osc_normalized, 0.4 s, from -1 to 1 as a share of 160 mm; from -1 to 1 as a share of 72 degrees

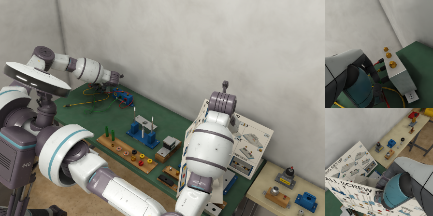R 516 -585 1285, 27 61 -75, 38 -78 -50, 0, tips 20 49 153, 29 65 153, 5 66 154. L 820 408 836, 2 26 -97, 2 -97 -26, 0, tips 24 -48 134, 27 -70 136, 9 -54 93. Base. Camera -432 -896 2150, 66 40 -63, 56 -83 6

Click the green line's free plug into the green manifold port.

[0.000, 0.000, 0.000, 0.000, 0.000, 0.000, 1.00, 0.000, 0.000, 0.000, 0.000, 0.000, 0.000, 0.000, 0.000, 0.000, 0.000, 0.000, 0.000, 0.000, 0.000, 0.000, 1.00, 0.025, -0.140, -0.099, 0.033, 0.146, -0.099, 0.000, -0.003, -0.038, -0.001, 0.001, 0.001]
